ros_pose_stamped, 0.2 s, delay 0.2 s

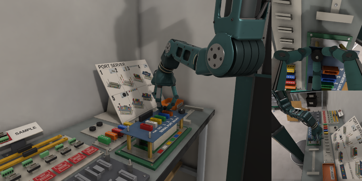R 55 -342 90, 0 0 -100, -15 99 0, 28, tips 0 -22 152, 19 11 152, -19 11 152. Base. Camera 415 270 320, -35 -91 -22, -93 37 -3
pose: {position: {x: 0.0546, y: -0.3417, z: 0.0901}, orientation: {x: -0.073, y: 0.997, z: -0.001, w: 0.002}}
gripper: {position: 0.0275}
thumb: {thumb_x: 0.0000, thumb_y: -0.0225, thumb_z: 0.1517}
index: {index_x: 0.0186, index_y: 0.0107, index_z: 0.1517}
middle: {middle_x: -0.0193, middle_y: 0.0111, middle_z: 0.1523}
base: {forward: 0.0000, left: 0.0000, turn_left: 0.000}

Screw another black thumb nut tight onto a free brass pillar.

pose: {position: {x: 0.0540, y: -0.3400, z: 0.0899}, orientation: {x: -0.366, y: 0.931, z: 0.004, w: 0.002}}
gripper: {position: 0.0278}
thumb: {thumb_x: 0.0000, thumb_y: -0.0224, thumb_z: 0.1517}
index: {index_x: 0.0188, index_y: 0.0107, index_z: 0.1517}
middle: {middle_x: -0.0196, middle_y: 0.0112, middle_z: 0.1523}
